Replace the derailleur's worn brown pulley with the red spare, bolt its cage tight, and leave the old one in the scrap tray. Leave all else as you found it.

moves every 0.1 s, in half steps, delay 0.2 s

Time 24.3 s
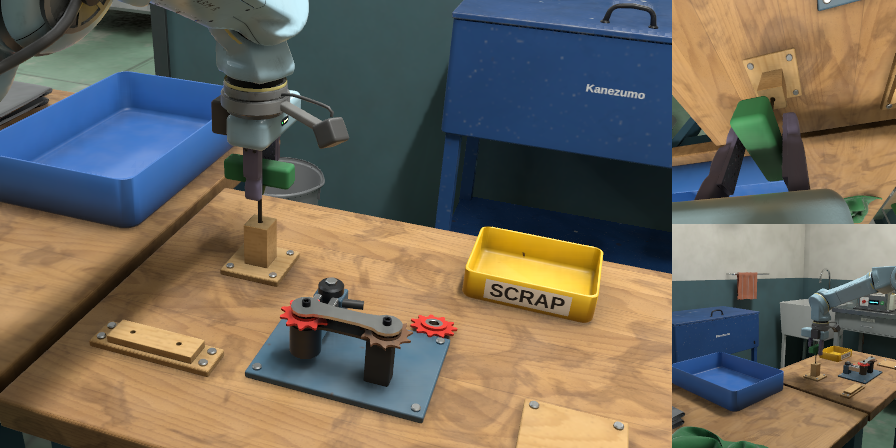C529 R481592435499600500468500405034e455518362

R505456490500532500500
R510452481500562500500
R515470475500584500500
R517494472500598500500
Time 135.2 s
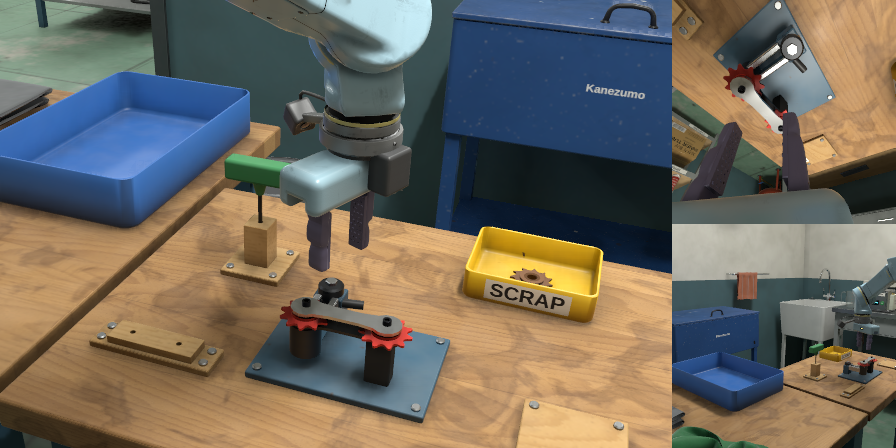C529 R506587400500600500557500582042e445506354

R473486543500388500500e515504494
R473486543500386500500
R475484542500388500500
R473486543500390500500
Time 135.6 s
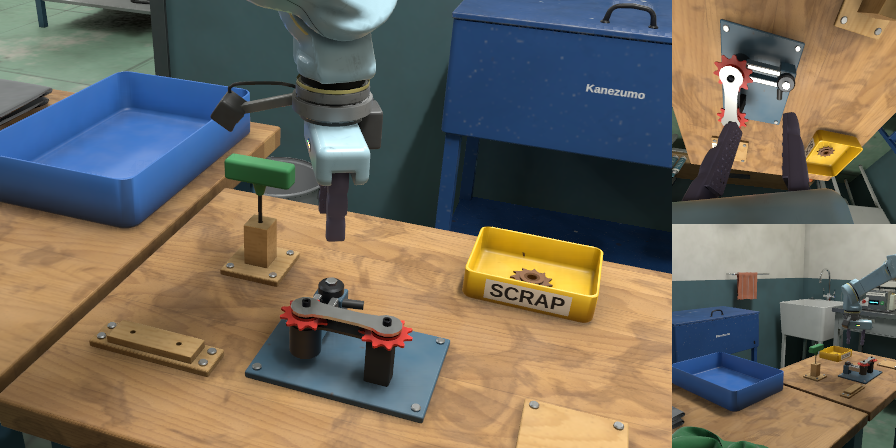C529 R500583410500600500476500597042e447506353

R471488543500386500500
R469492543500388500500
R467494541502390500500
R466498538500390500500
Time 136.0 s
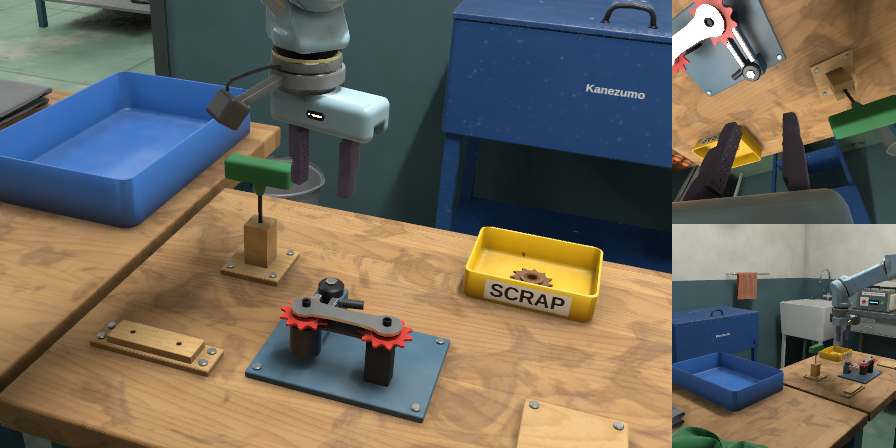C529 R494580420500600500410500544042e449509354

R466502535500388500500
R466504533500386502500
R471504527500388500500
R477504524502398500500
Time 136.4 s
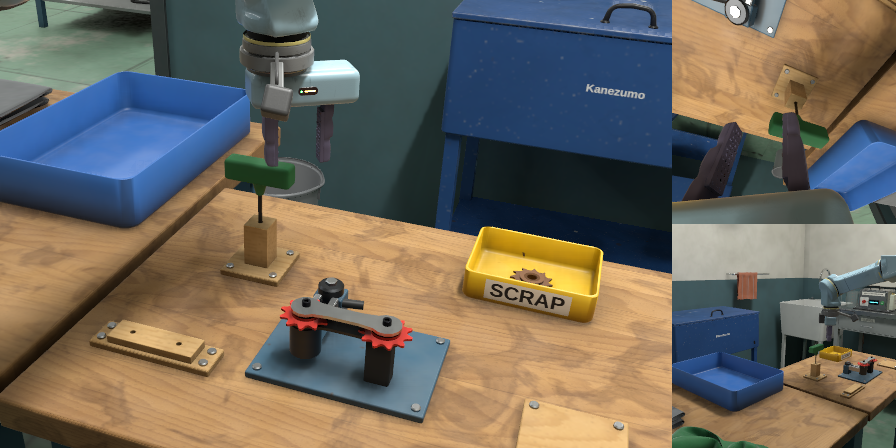C529 R486580428500600500408500462042e451511357

R484502518502418500500
R493502511500448500500
hold
R500500500500496500500
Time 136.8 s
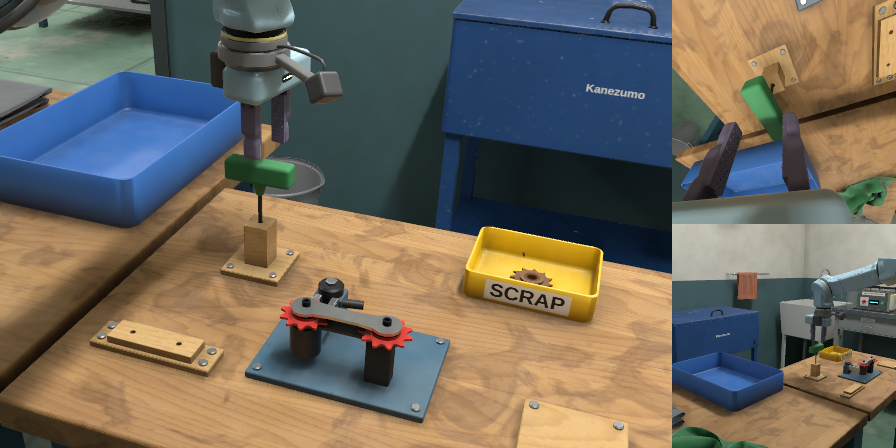C529 R481580433500600500459500409042e453514358

hold
R500500500
R500510502
R500522502
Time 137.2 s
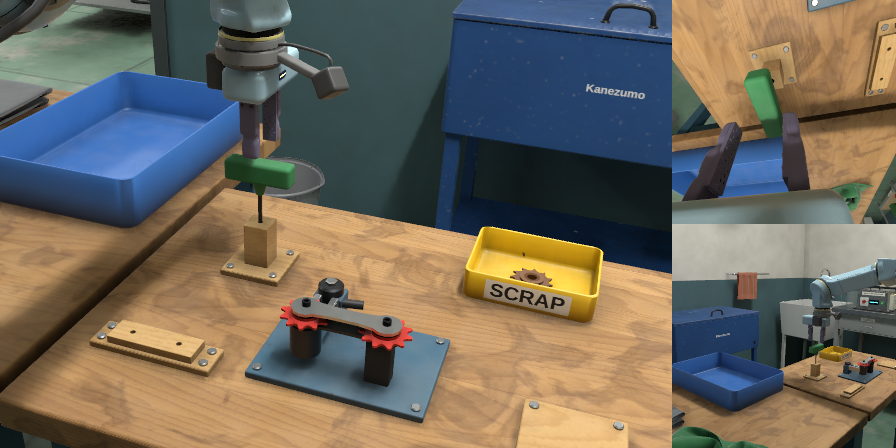C529 R481581434500600500468500405042e453514359

R500530502
R502534502
R502536502e516514502
R500536500
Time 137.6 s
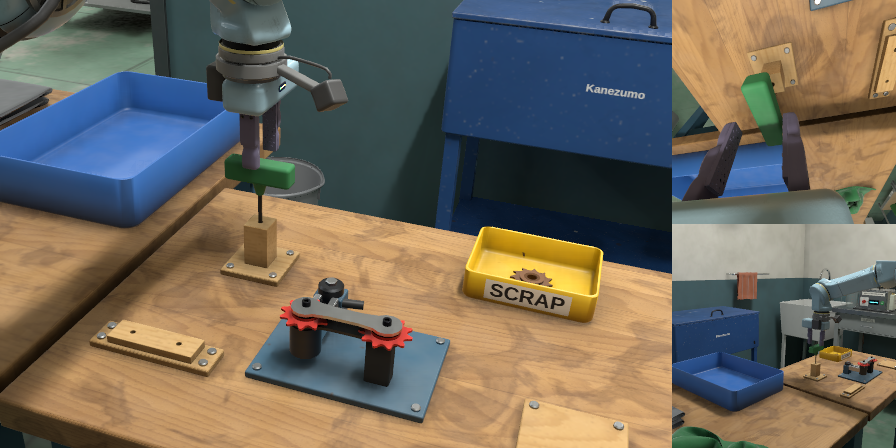C529 R481585434500600500468500405042e454515360

R500532500
R500522502
R502514504
R501506506
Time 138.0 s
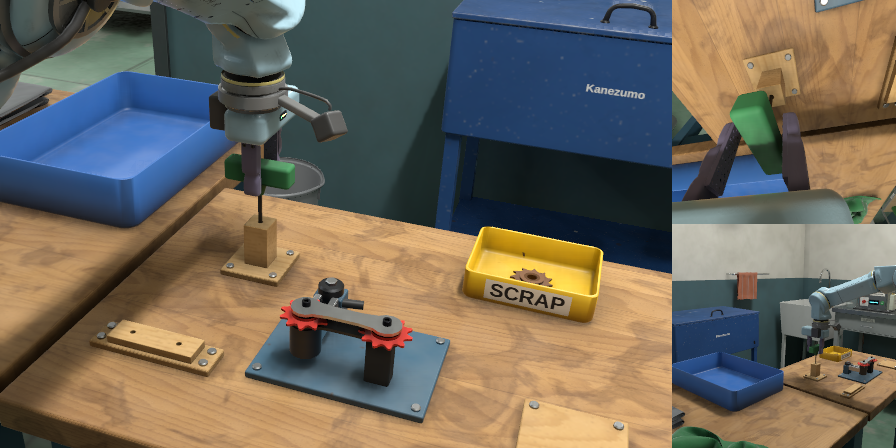C529 R481592434500600500468500405042e456518360

hold
hold
R502498500500500500460
R502498500500500500460
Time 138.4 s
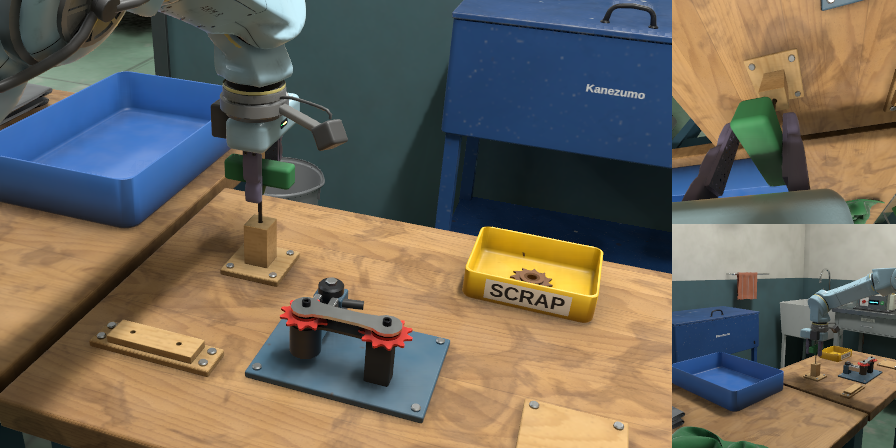C529 R481594435500600500468500405042e457519361

R500500500500500500460
hold
hold
hold
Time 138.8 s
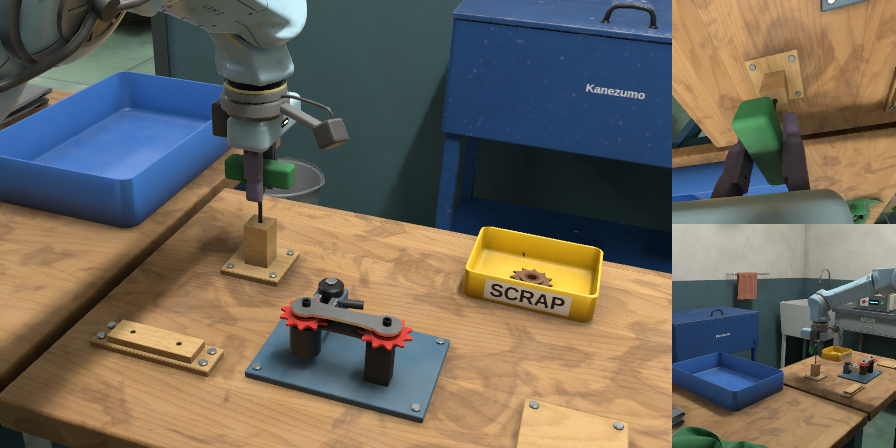C529 R481594435500600500468500405022e457519361

hold
R500490500
R500474500
R500456500
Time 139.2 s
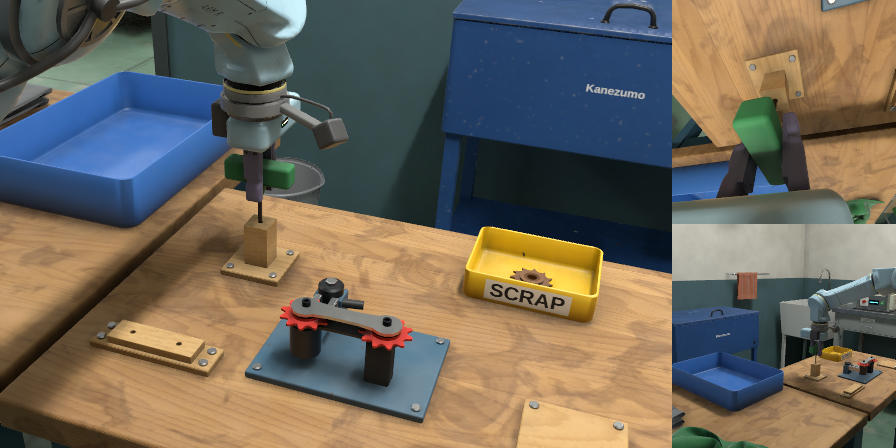C529 R481594436500600500468500405021e457519361

R500442500
R500436500
R500436498
R503444492
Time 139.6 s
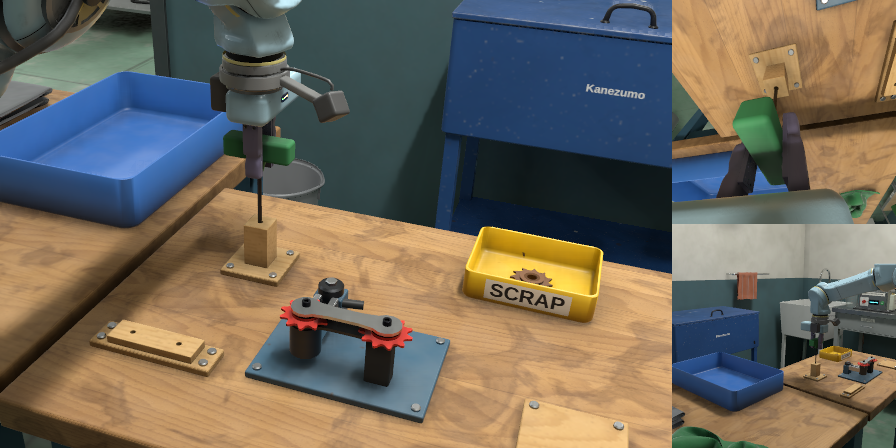C529 R481585436500600500468500405021e455517360

R508456485
R508474485
hold
hold
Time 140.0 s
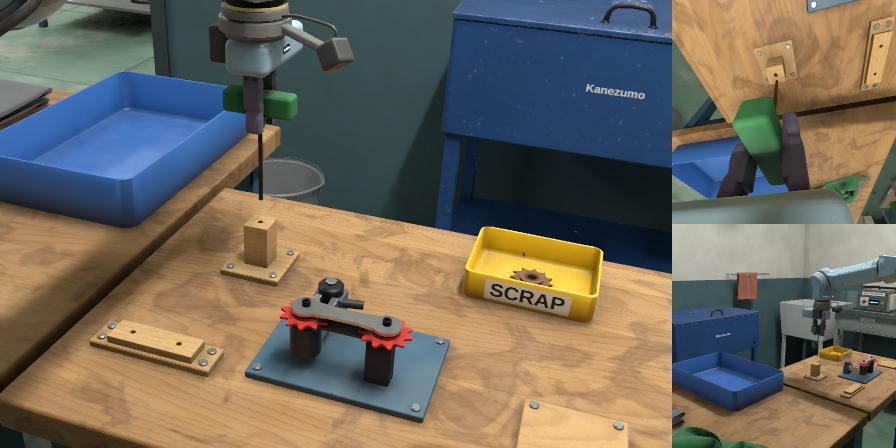C529 R482573434500600500468500405021e452513358

R500500496
R509498477500494500500
R515498453500486500500
R524498430502480500500
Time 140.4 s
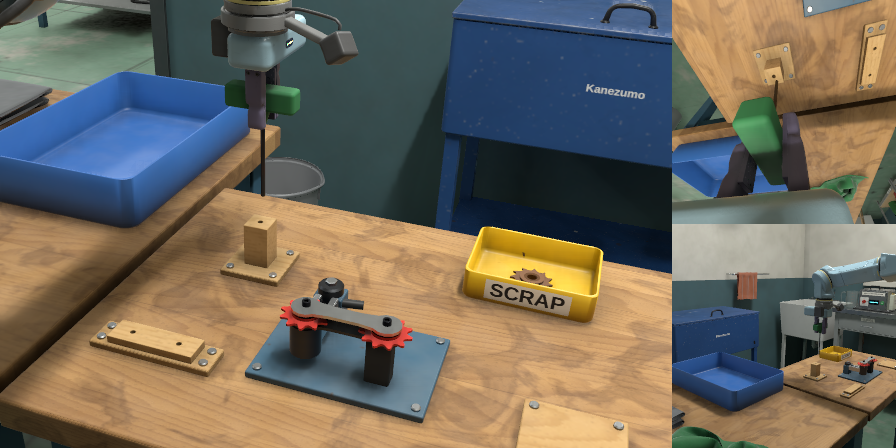C529 R482572433500600500468500405021e452513357

R529500415500476500500
R530500409500474502500
R530500409500474502500
R532500409500474500500
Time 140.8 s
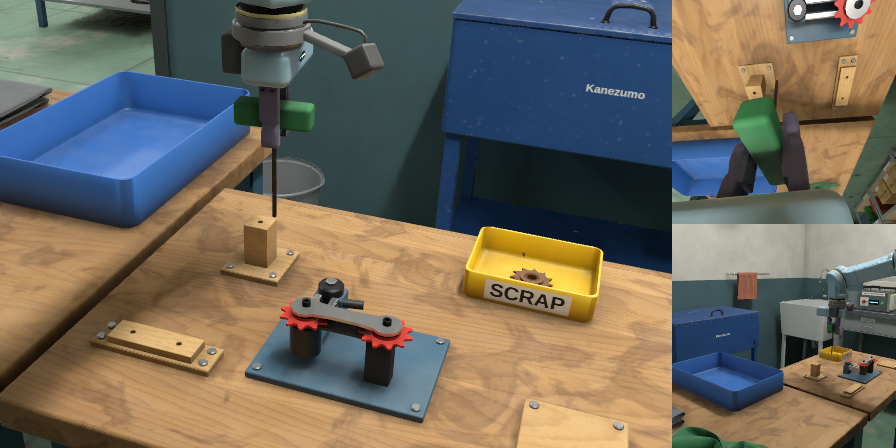C529 R488572418500600500482500402021e454506346

R530498409500476500500
R524500424500480500500
R520500442500484500500
R511500469500490500500
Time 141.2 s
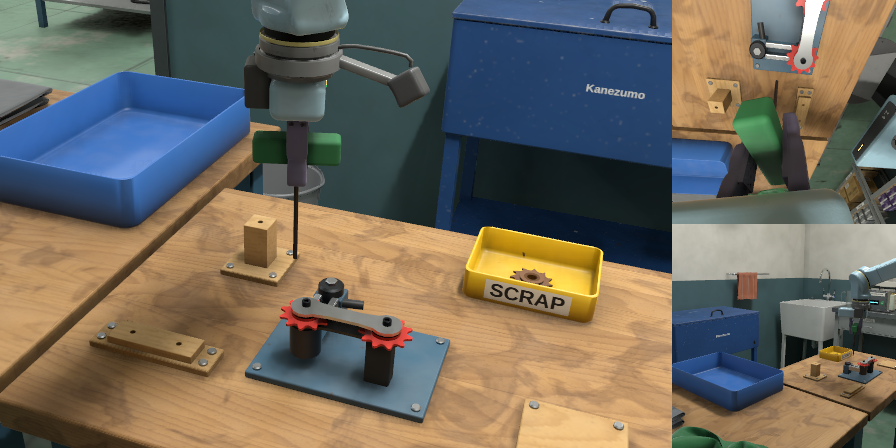C529 R494572399500600500501500400021e453500331

hold
hold
hold
R504510498
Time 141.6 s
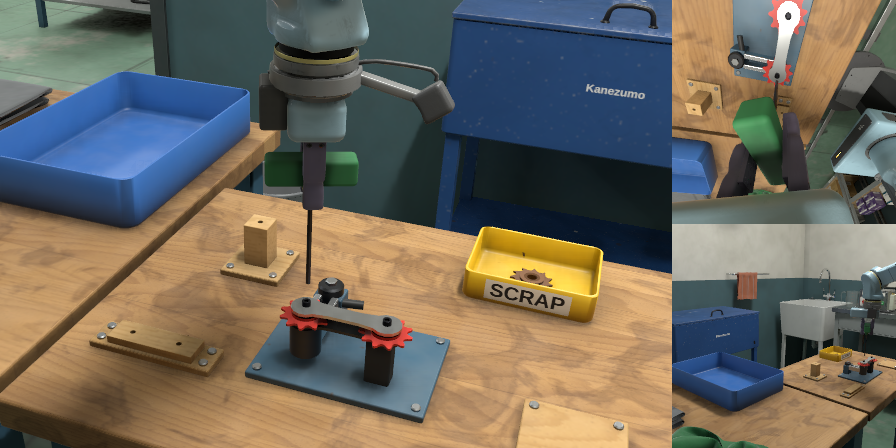C529 R497572390500600501509501400021e453498326

R506520499
R502520500e514508500
R496514502
R496508502
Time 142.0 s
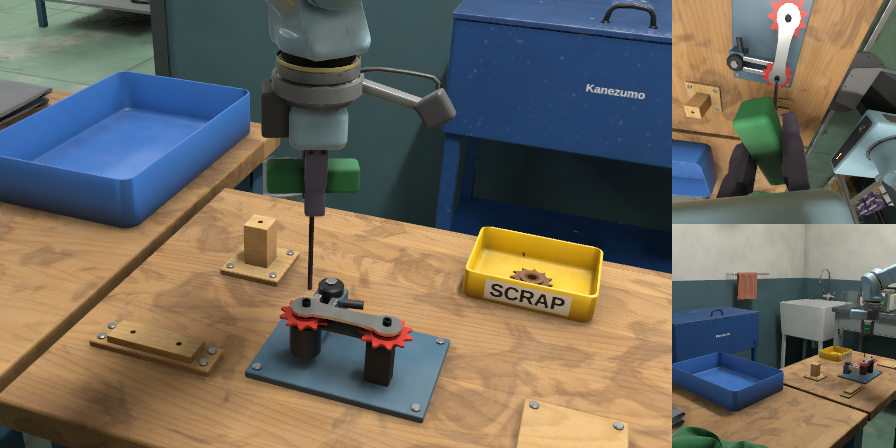C529 R498574390500600500509500400021e454498326

R496506502
R498506500
R498504500
R500506500
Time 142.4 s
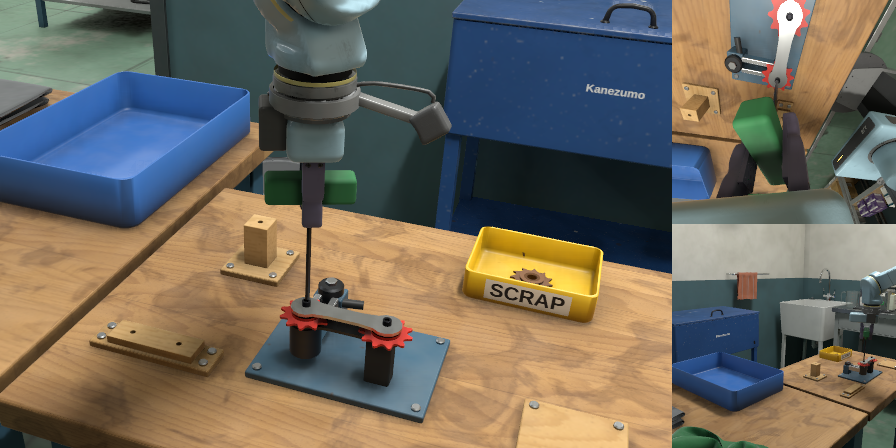C529 R497576391500600500509500400021e455499326

R500508500
hold
hold
R496508502498544502500
R492508501498588502500
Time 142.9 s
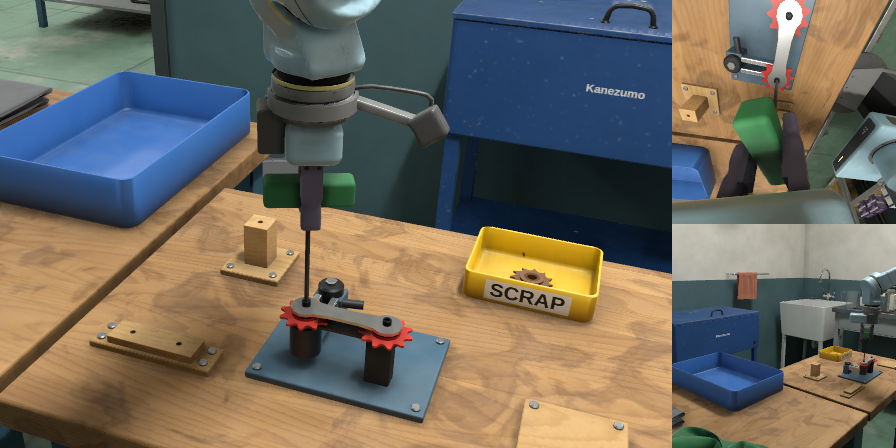C529 R497577391500600501509501400021e455499326

R490508503498604500500
R491508505500606500500
R493508507500606500500
R493508509500606500500
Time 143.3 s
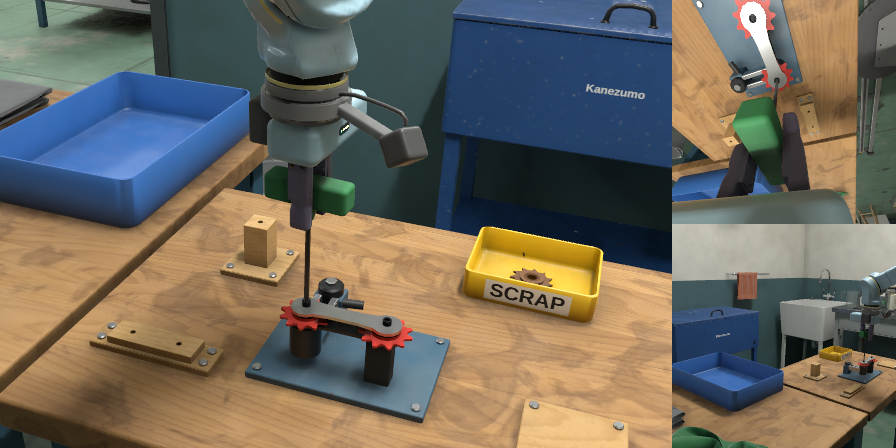C529 R495577391500600500449500414021e451498328

R495508510500608500500
R497508510500606500500
R499508512500606500500
R501508512500604500500
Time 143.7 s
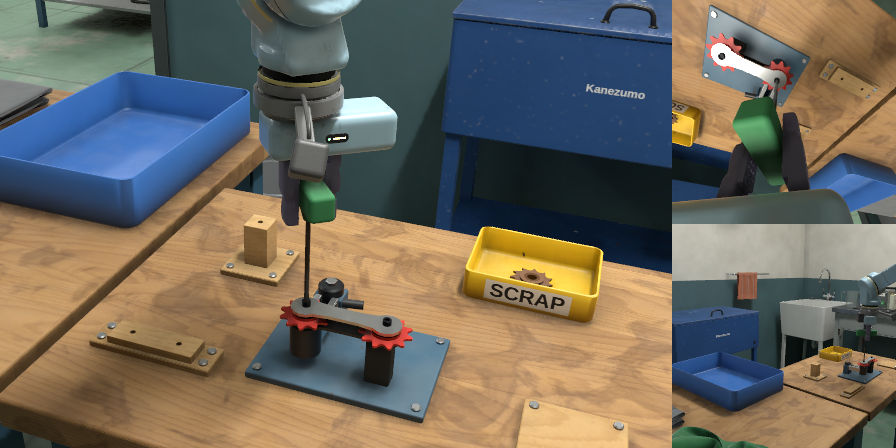C529 R494577392500600500403500477021e447496333

R503508510500604500500
R505508511500606500500e496506518
R507508509500610500500
R509508507500610500500
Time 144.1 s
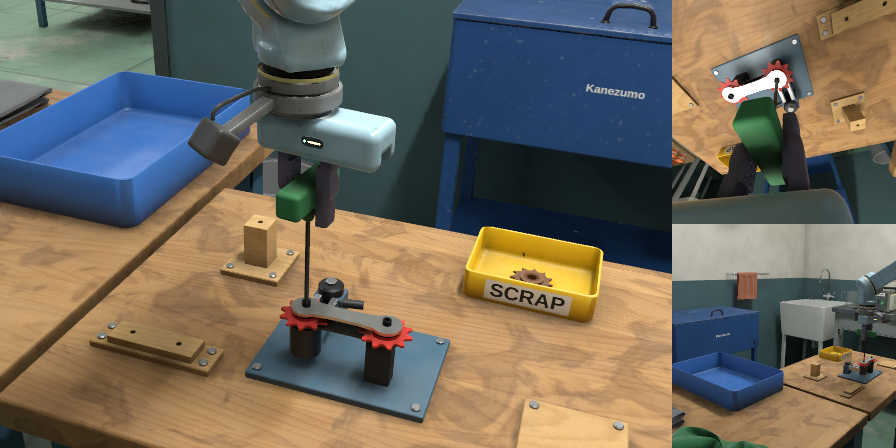C529 R494577394500600500416500554021e443496338

R510508505500610500500
R510508503500610500500
R510508501500610500500
R510508499500612500500
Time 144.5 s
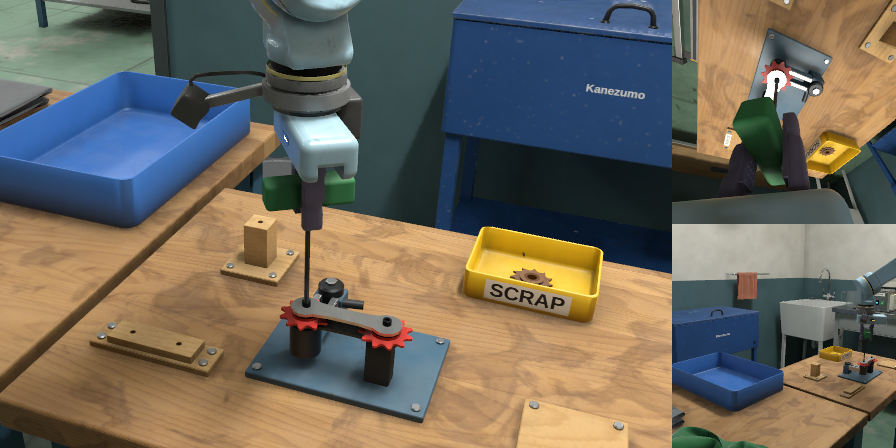C529 R495577396500600500483500598021e441497342

R510508497500612500500
R509508495500610502500
R509508495500610502500
R505508492498612500500
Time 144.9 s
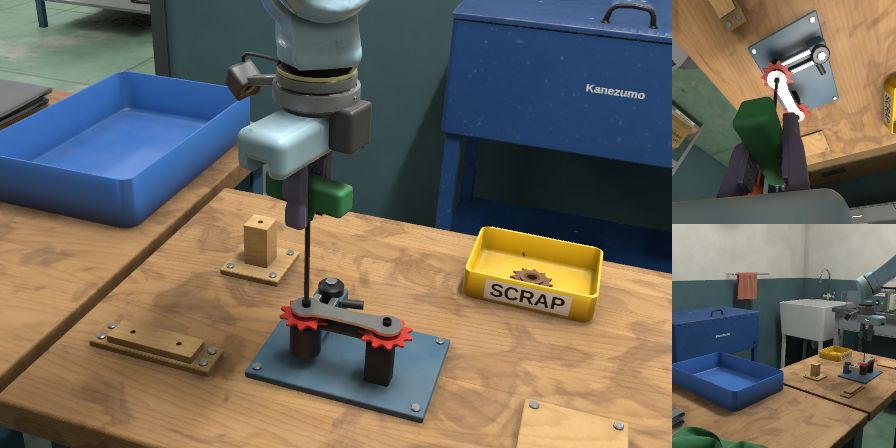C529 R498577395500600500561500579021e438498346

R503508492498612500500
R501508490500612500500
R499508490500610500500e486502515
R497508492500612500500
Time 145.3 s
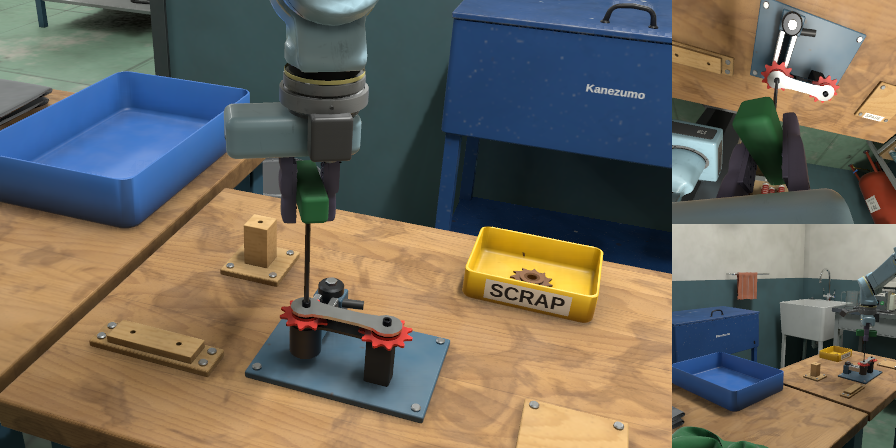C529 R499577394500600500600500507021e435499351

R495508491500614502500
R493508493498614502500
R490506495498614500500
R490504497500596500500
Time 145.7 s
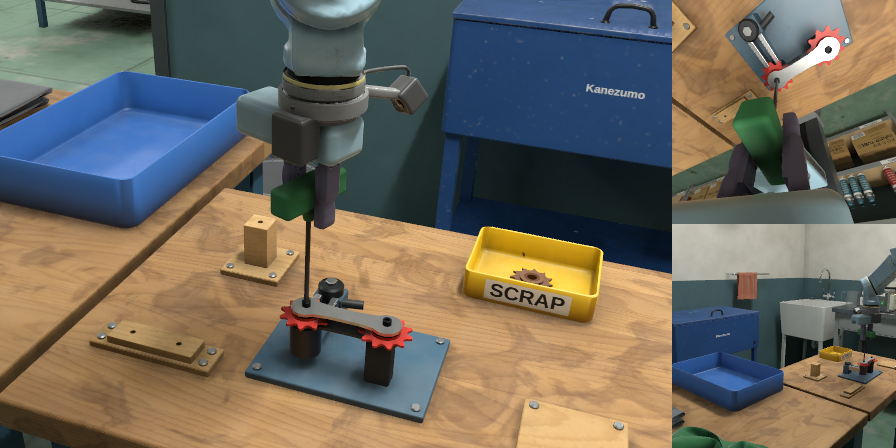C529 R498577391500600500570500429021e431499354

R494502499500552500500
hold
hold
R500502500500494502500
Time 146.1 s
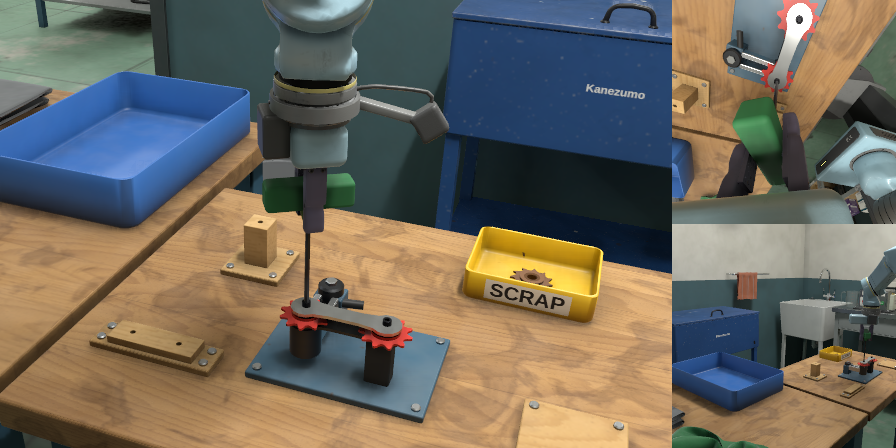C529 R497577391500600500523500403021e426501359

R502500500500490502500
R502498500500492500500e497502506
R500496500500496500500e493504509
R500492500e496502504
